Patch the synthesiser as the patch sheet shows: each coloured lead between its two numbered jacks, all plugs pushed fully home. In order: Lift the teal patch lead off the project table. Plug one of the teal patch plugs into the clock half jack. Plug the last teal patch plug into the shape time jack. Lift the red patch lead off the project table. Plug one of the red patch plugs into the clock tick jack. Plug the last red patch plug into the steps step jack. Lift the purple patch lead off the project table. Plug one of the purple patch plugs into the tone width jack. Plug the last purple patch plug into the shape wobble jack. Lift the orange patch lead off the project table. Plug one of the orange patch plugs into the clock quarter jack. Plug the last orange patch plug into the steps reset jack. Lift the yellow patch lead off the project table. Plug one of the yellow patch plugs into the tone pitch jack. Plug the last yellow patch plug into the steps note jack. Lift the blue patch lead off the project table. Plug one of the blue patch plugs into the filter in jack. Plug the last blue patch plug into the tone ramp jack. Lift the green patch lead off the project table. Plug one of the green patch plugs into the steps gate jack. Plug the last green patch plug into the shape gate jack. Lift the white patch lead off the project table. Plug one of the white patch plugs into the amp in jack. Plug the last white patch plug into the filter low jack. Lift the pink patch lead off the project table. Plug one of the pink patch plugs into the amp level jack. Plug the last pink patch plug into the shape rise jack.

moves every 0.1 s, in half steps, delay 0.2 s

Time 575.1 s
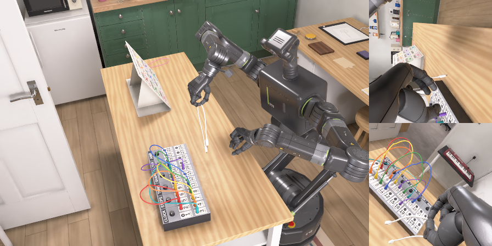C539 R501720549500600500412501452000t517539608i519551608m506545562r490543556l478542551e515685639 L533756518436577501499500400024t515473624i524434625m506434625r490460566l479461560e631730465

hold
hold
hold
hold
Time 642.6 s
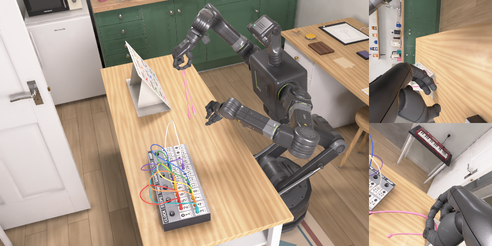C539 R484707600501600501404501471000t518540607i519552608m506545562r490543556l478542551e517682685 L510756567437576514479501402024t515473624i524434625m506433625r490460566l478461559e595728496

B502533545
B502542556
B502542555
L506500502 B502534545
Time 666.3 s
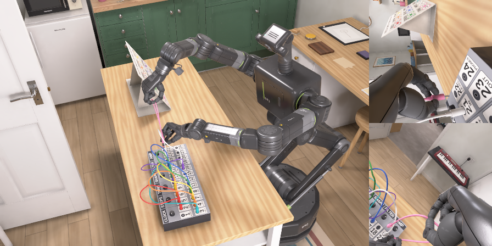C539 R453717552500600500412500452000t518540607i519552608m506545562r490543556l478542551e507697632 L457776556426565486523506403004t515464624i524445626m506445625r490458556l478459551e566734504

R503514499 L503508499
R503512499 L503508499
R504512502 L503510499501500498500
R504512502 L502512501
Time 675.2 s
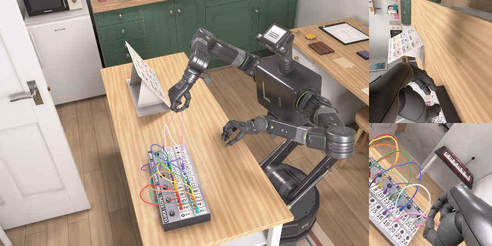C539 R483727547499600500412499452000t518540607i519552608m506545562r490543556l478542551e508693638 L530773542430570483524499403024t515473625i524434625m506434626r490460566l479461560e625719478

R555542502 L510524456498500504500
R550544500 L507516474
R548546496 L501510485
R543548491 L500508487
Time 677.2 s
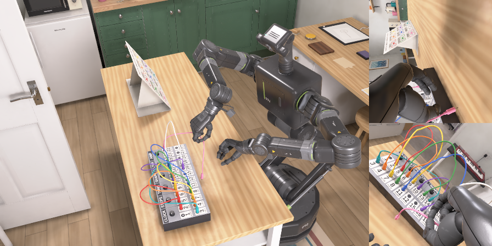C539 R501754530501600500412500452000t518540607i519552608m506545562r490543556l478542551e510699621 L522779526429568482523499403024t515473625i524434625m506434626r490460566l479461560e626726477

hold
hold
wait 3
R500502504 L498502504
hold
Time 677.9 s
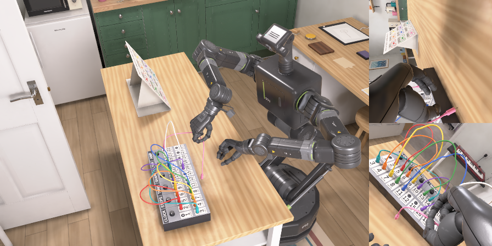C539 R501754530501600500412500452000t518540607i519552608m506545562r490543556l478542551e510700621 L522779526429568482523499403024t515473625i524434625m506434626r490460566l479461560e626726477

hold
hold
L488508496504500502500
L473516490507500504500
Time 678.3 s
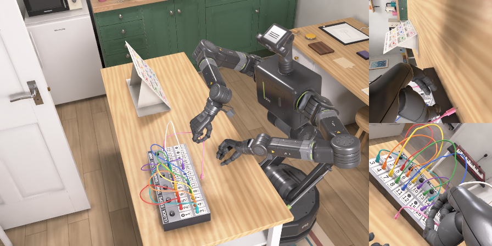C539 R501755530501600500412500452000t518540607i519552608m506545562r490543556l478542551e510700621 L521779526429568482523499403024t515473625i524434625m506434626r490460566l479461560e626726477

L460526485508500506500
R499502502 L451530481510500507500
L448532479513500509500
L450532480513500509500
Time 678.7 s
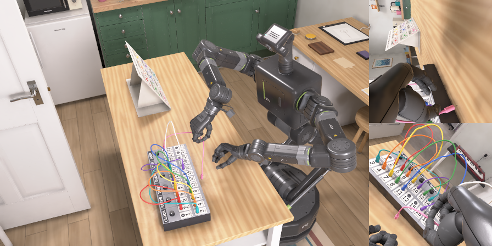C539 R501755530501600500412500452000t518540607i519552608m506545562r490543556l478542551e510700621 L515783523427567485523504403024t515473625i524434625m506434626r490460566l479461560e623730476

L457528484510498507500
L464524490
L472522497501500503500
L478520499e479514505
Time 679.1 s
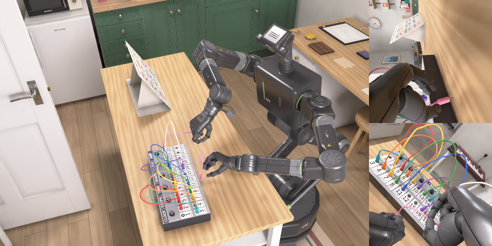C539 R501755530500600500412500452000t518540607i519552608m506545562r490543556l478542551e510700621 L504790518423564491523514404024t515473625i524434625m506434626r490460566l479461560e617745476

L483514502e482506504
L488510501500500500500e487504502
hold
L499502502
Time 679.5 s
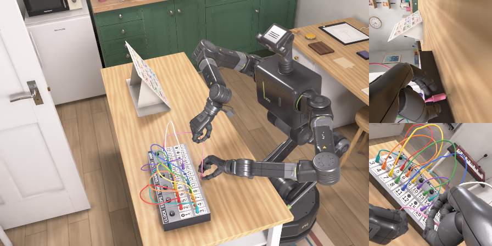C539 R501755530500600500412500452000t518540607i519552608m506545562r490543556l478542551e510700621 L500792518423563491523514404024t515473625i524434625m506434626r490460566l479461560e614747477

hold
hold
hold
Lt500496500i500502500m500503500
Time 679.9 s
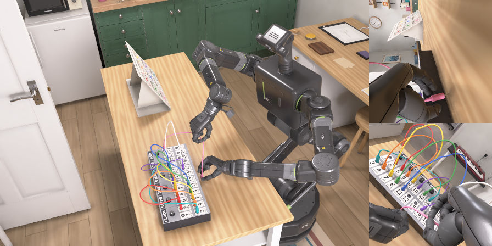C539 R501755530501600500412500452000t518540607i519552608m506545562r490543556l478542551e510700621 L500793518423563491523514404024t515473625i524434625m506434626r490460566l479461560e613747477

Lt500494500i500505500m500506500
hold
Lt500494500i500505500m500506500
Lt500495500i500505500m500506500
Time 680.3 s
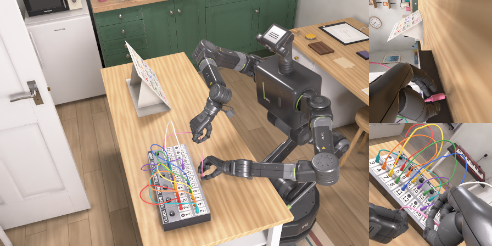C539 R501755530501600500412500452000t518540607i519552608m506545562r490543556l478542551e510700621 L500793518423563491523514404017t515469625i524437625m506437626r490460566l479461560e613747477

Lt500494500i500505500m500506500
Lt500494500i500505500m500506500
Lt500496499i500501500m500502499
Lt501491496i499503498m500503497r500500499l500500498
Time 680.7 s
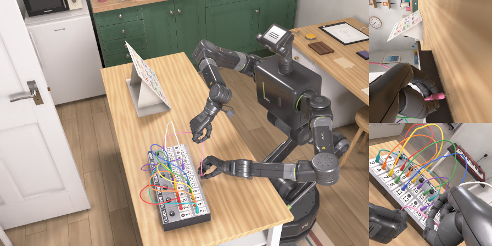C539 R501755530501600500412500452000t518540607i519552608m506545562r490543556l478542551e510700621 L500793518423563491523514404007t515465625i524442626m506444626r490460566l479461560e613747477

Lt502486494i499506497m500506496r500500497
Lt502485494i498507497m500507496l501500497
Li498508497r500500497l501499497
Lt501488496r500500497
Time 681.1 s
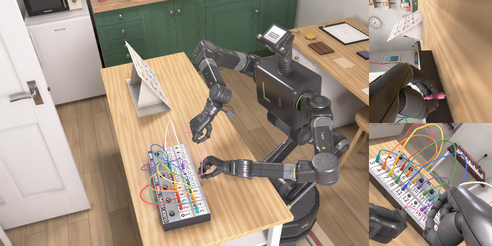C539 R501755530501600500412500452000t518540607i519552608m506545562r490543556l478542551e510700621 L500793518423563491523514404004t515462624i524441625m506444625r490460564l478461558e613747477

Ll501500498
Lm500505498r500500497l500500498
R498498504 L501498503
R491484504e505490503 L501478503r500500497l500500498
R479466505 L500454504499500497500
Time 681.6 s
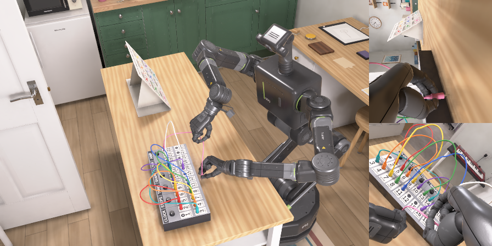C539 R501755530501600500412500452000t518540607i519552608m506545562r490543556l478542551e510700621 L500793518423563491523514404004t515462624i523441625m506445625r491460560l479460555e613747477

R465448506 L496428507r500499498l500499498
R452440508 L491418509500500496500
R438440510 L483418507500500496500e481448506
R428446507499500502500 L473426504500500496500t501487496i499507498m499505498r499499499l500499499e473454508
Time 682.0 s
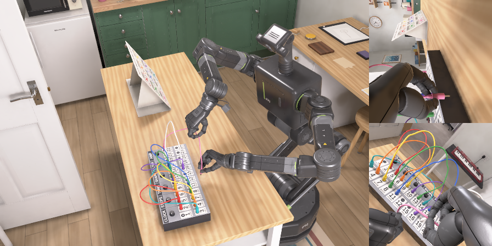C539 R495746530500600500412500452000t518540607i519552608m506545562r490543556l478542551e510698622 L500782519424564491523514404003t515462624i523441625m506445625r491460558l479460552e613742477

R420466500 L459452501500500496500e459472512
R412488494 L446476496500500496500e449492516
R408504489 L438492492i499508497r500499499e442502519
R414514490 L439506490499500497500e444512520
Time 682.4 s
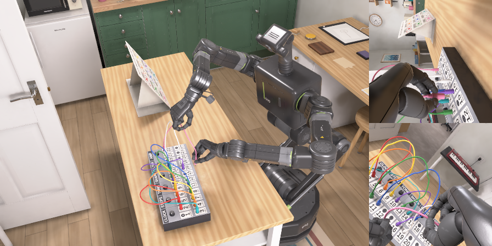C539 R479737530500600500412500452000t518540607i519552608m506545562r490543556l478542551e510699622 L493769518426567491523513404002t515461624i524441626m506446625r490458557l478458551e607733478

R442526494 L458520493e457518516
R470538500 L479534498e475522509
R492536502 L493532501e491516504
R500528504 L501526503e495512502
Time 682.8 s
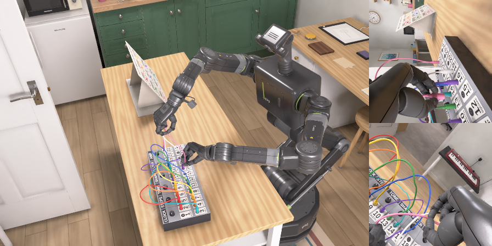C539 R464740528501600500412501452000t518540607i519552608m506545562r490543556l478542551e510705615 L482772516428569492524513404002t515461624i524441625m505447624r490458556l478458551e596735482

R503514504 L501514503
hold
hold
hold
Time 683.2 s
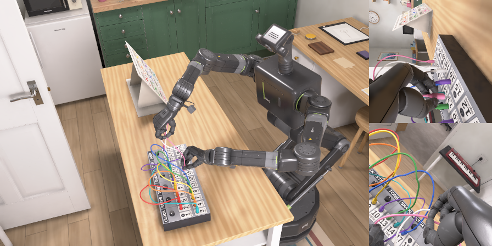C539 R463745528500600500412500452000t518540607i519552608m506545562r490543556l478542551e508708616 L481776516428568491524513404002t515461624i524441625m505447624r490458556l478458551e595738482

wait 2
R501504503 L502500501504500497500
R502508501 L501502498509500491500
R502512501 L501504498515500485500
R502512501 L500506500515500485500
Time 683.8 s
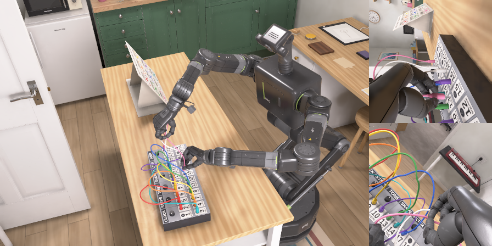C539 R463746528500600500412500452000t518540607i519552608m506545562r490543556l478542551e508708615 L481776516429570493524515404002t515461624i524441625m505447624r490458556l478458551e595739482

R501512503 L499506502512500490500
R503512504 L501508503508500493500
R503514504 L502510501
R503512504 L501512503
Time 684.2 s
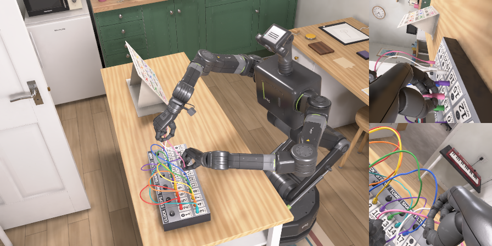C539 R463748527500600500412500452000t518540607i519552608m506545562r490543556l478542551e508709615 L481777516435576500525522406002t515461624i524441625m505447624r490458556l478458551e593740483

R501512503 L501512503
R501512503 L501512503
R500514504 L501510503
R502512505 L501512503
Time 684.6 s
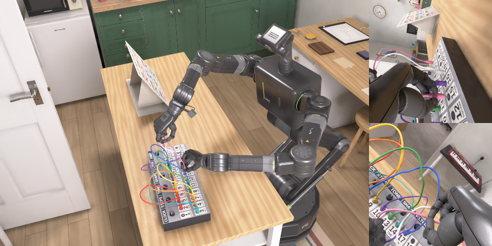C539 R463750527500600500412500452000t518540607i519552608m506545562r490543556l478542551e507710616 L481779515435576501526522406002t515460624i524441625m505447624r490458556l478458551e593742483

hold
L502510501
hold
hold
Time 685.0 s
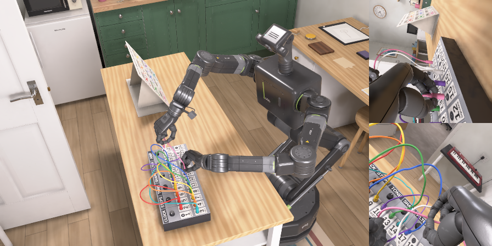C539 R463752527500600500412500452000t518540607i519552608m506545562r490543556l478542551e507710616 L481780516435576501526523406001t514460624i524441625m505447624r490458556l478458551e593743483

R501504503 L501506503
R501506503 L499504502
R501506503 L500506500
R501504503 L502508501
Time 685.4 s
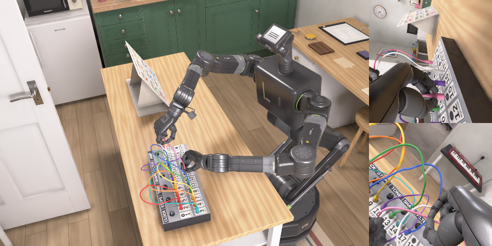C539 R463752527500600500412500452000t518540607i519552608m506545562r490543556l478542551e507711616 L481780516435576501526523406001t514460624i524441625m505447624r490458556l478458551e593743483

R501504503
R501504503 L504510502
R501504503
R501504503 L501512503
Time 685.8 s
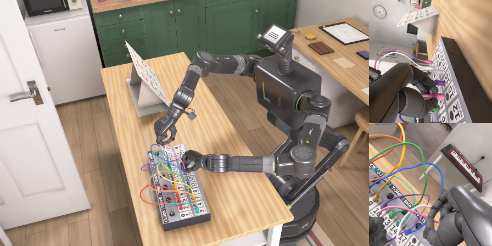C539 R463753527500600500412500452000t518540607i519552608m506545562r490543556l478542551e506711616 L481780515435576501525523406001t514460624i524441625m505447624r490458556l478458551e593743483

hold
hold
L502506501
hold
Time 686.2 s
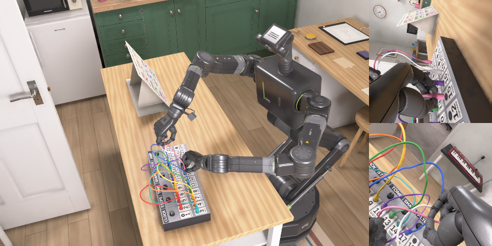C539 R463753527500600500412500452000t518540607i519552608m506545562r490543556l478542551e506711616 L481781516435576501526523406001t514460624i524441625m505447624r490458556l478458551e593743483

Lt502488496m500504498r500499500
L502504501t502492497i498506498m500501498r500500501l500501501e495492502
L501500503t501501499i499501499m501496500r500502506l501503503
L501500503t501507501i499498500m501492501l501502507
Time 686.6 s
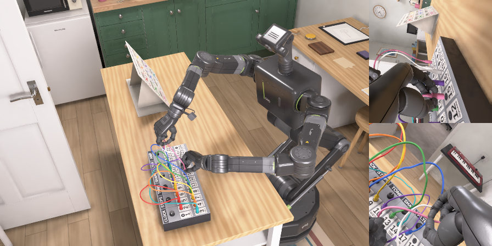C539 R463753527500600500412500452000t518540607i519552608m506545562r490543556l478542551e506711616 L481781515435576501525523406001t514460624i524441625m505447624r490457556l478458551e593743483

L501500503498500499500t501508501m501492502r500502508
L500496504488502496500t500508501i500498500m501493501l500500505
L499490511477504492500t500503500i500499500m500497500r500499503l500500502
L497486514472506489500m499500500r500500502l500500501
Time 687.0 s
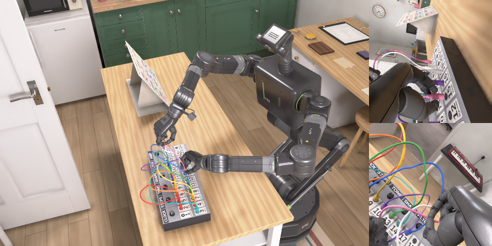C539 R463753527500600500412500452000t518540607i519552608m506545562r490543556l478542551e506711616 L481781515436577500526521406013t515467624i523439625m506439625r490460564l479461558e593742483

L498488512472504489500m500501500r500500501l500500501
L501492507480502494500
hold
Lm500498501
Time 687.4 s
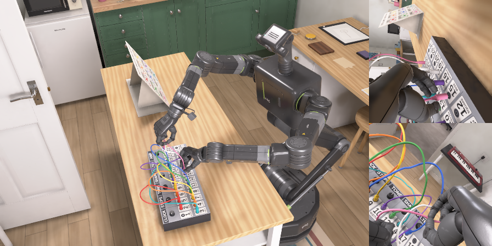C539 R463753527500600500412500452000t518540607i519552608m506545562r490543556l478542551e506711616 L481778517441580486523500403015t515468624i524438625m506440625r490460566l479461560e588732486

L501502503
Lt500498500i500502500m500502500
Lt500495500i500504500m500505500
Li500504500m500505500
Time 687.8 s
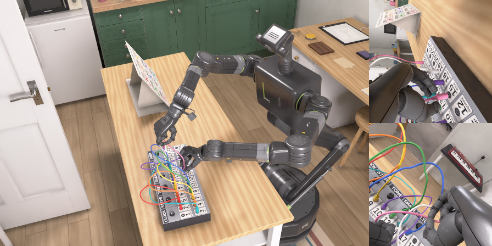C539 R463753527500600500412500452000t518540607i519552608m506545562r490543556l478542551e506711616 L481778516442580486523500403015t515468624i524438625m506439625r490460566l479461560e588732486

L499502502t500496500i500505500m500505500
L499504502t500496500i500505500m500505500
Lt500499500i500501500m500505500
Lt500501500i500499500m500505500
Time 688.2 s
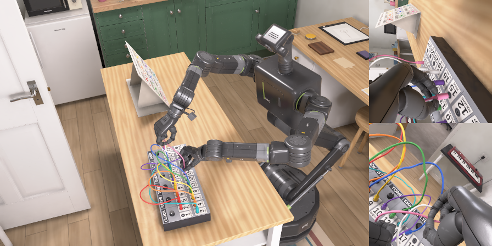C539 R463753527500600500412500452000t518540607i519552608m506545562r490543556l478542551e506711616 L481778517441580486523500403005t515464624i524443626m506445625r490460566l479461560e588732486

Lm500505500
Lt500498500i500502500m500501500
Lt501490497i499506498m500503498r500500499l500500499
L502502501t502483494i498509497m499505496r500500497l501500497
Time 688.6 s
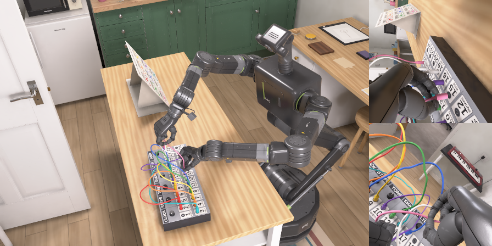C539 R463753527500600500412500452000t518540607i519552608m506545562r490543556l478542551e506711616 L481779517442580486523500403004t515465625i524442626m506451626r490460566l479461560e588732486

L502504501t502486495m499504497
L502508501t502486496m499504498r500500497
L502512501t502485495i498509497m500504498r500500497l501500497
L502516501t503484495i498510497m500505498r500500497e496500503
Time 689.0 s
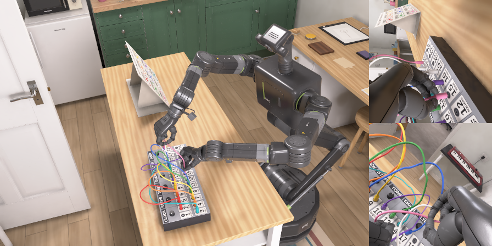C539 R463753527500600500412500452000t518540607i519552608m506545562r490543556l478542551e506711616 L481779516441580486523500403000t514461624i524443626m506452624r490460564l479461557e588732486

L502522501t503482493i498511496m500506497r500500497
L500526500t504480492i498512495m499507496r500500497l500500498
L500532500499500497500t504479491i498513495l500500498
L501536498r500499497
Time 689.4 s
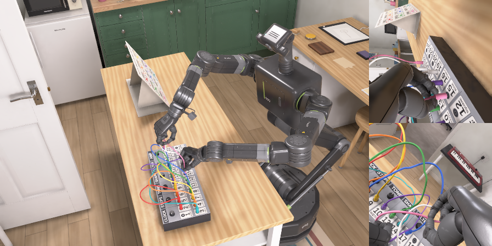C539 R463753527500600500412500452000t518540607i519552608m506545562r490543556l478542551e506711616 L481780517441579486523501403000t513461624i523443626m506453624r491460560l480461555e588732486

L501532498l500499498
L503532499
hold
L500530500t506480492r499499499l500499499
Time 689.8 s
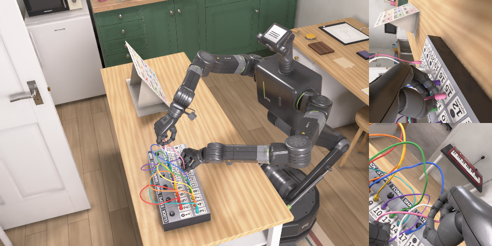C539 R464753527500600500412500452000t518540607i519552608m506545562r490543556l478542551e506711616 L481781516441579486523501403000t512460623i524443626m505453624r491460557l479460552e588733486

hold
Ri505481485 L502526501
Rt501511493i502490492m500500502r500499502l500499501 L502514501t505488495i498507497m501502498r500500502l500500501
Rt499493502i499511501m500497505r500499504l501498505 L500502500t504502500i499498499m501490501r500501506l501501505
R501502503t497477503i496525502m500498511r500496507 L502500501t503511501i500492500m501485501r500501505
Rt496473503i495529502r500498508 L504498502t503514502i500491500m500483502r500501508l500501503
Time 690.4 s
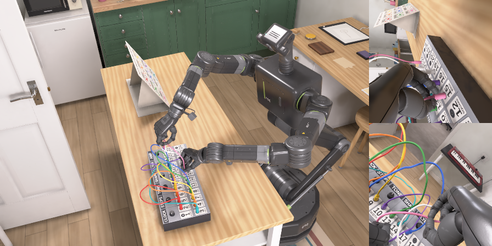C539 R463754527500600500412500452000t518540607i519552608m506545563r490543556l478542551e506712616 L481781516441580486523501403000t512460623i524443626m505452624r490459557l478459551e588733486

R504498505r500499505 L507490504t503514501i499492500m500484501r500500505l500500502
R506498506t499491499i499508500m500501502r500501503l500500502 L511480508t501506500i499496500m500487501
R505498507r500500502 L521476511t500501500i499500500m500489501l500500502e512480495
R505496507r500500501 L530474512i500501500l500500502e523472492
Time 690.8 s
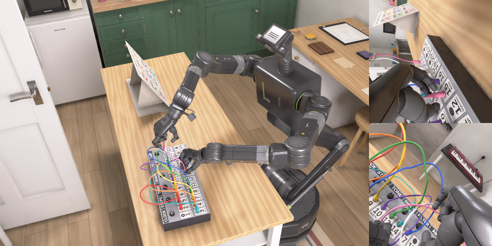C539 R463754527500600500412500452031t515515610i515579610m506543573r490540565l479540556e506711616 L481781516442580486523500403022t515472624i524434625m506438624r490460565l479460556e588733486

R506492506l500500502 L545472513
R507488504 L559468513t500499500m500501500
R509488505 L567470515m500506500l500501501
R508488506l501499501 L567470515
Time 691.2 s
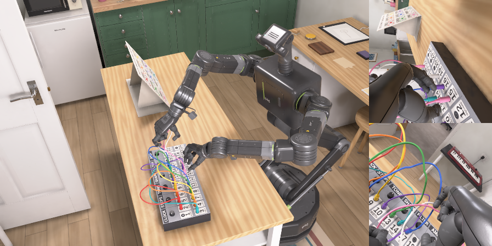C539 R464752528500600500412500452034t515513609i515581610m506543574r490540566l478540558e506710617 L487775518442580486523500403028t515474624i523433625m506427625r490460566l478460558e593728484

R507486508e507486499 L562470515e551476489
R510480512 L556472514m500502500e546478491
R520466522 L534484509e528488495
R528456533 L513496505e507494499
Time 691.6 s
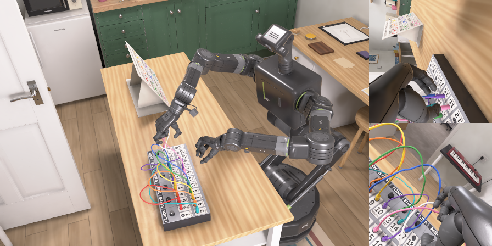C539 R465749528500600500412500452034t515513609i515581610m506543574r490540566l479539560e507708618 L501768521442580486523500403025t515473624i523433625m506433625r490460566l478461559e605723480

R535450541 Le497498501
R537452545
R536446539
R530436532503500499500
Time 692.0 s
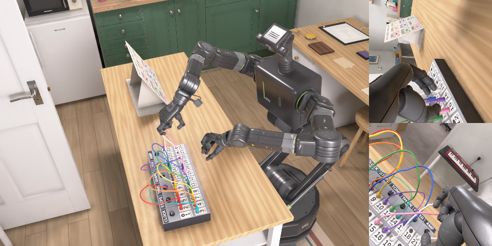C539 R471740534499600500412499452034t515513609i515581610m506543574r490540566l479539560e507701625 L505766522442580486523500403024t515473624i523433625m506434625r490460566l478461559e609721480

R524428522
R516428513
R511454506
hold
